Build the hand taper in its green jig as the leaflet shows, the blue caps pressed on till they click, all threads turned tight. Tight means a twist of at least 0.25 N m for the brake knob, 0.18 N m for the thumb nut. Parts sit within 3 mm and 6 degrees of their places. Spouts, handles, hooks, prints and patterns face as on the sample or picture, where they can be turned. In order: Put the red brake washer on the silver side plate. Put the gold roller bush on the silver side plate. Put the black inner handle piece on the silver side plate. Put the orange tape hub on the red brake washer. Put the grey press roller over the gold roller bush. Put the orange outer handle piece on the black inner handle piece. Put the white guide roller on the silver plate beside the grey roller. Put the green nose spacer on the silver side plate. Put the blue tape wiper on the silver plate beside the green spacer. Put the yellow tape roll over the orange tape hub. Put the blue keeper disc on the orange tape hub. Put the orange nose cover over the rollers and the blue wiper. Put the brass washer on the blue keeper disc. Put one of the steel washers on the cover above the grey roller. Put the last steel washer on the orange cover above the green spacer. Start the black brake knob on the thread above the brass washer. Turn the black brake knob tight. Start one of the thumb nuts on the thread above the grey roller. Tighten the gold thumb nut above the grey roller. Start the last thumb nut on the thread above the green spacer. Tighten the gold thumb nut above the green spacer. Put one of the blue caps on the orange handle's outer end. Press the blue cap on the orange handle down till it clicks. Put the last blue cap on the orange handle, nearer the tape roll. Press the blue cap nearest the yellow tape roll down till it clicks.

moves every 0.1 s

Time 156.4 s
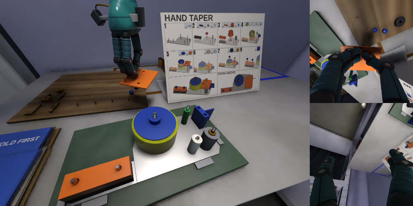C540 R581496251525594523433500574126t500425646i512574647m488574647e619441185 L485531321500600500528500596000t500509645i512491646m488492647e411472314 E528540

L541488456499478500500
L542488458499479500500
L544488460500479500500
L545488461500479500500
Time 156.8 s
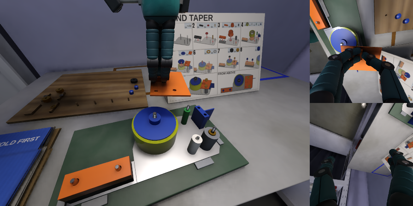C540 R581496251525594523433500574126t500425646i512574647m488574647e619441185 L504525302500600500497500600000t500509645i512491646m488492647e431474318 E528540

L543493464499480500500
L538501468499482500500
L525513479500487500500
L510525491
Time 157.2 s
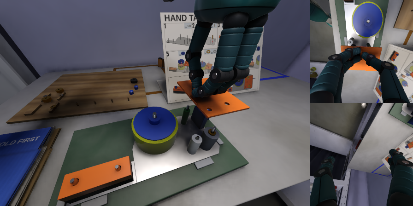C540 R581496251525594523433500574126t500425646i512574647m488574647e618441185 L519525290500600500473500596000t500509645i512491646m488492647e451476317 E528540

L501527499
L500520500
L500510500
hold
